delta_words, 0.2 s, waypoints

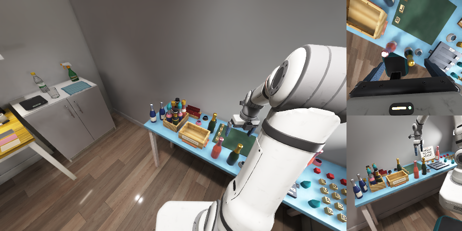R 350 526 442, 0 100 0, 100 0 -1, 110. Base. Head 1 42. Camera 775, 0 66 75, 100 0 0

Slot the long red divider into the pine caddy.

R right 1 near 1 tipaway 0 B503500518
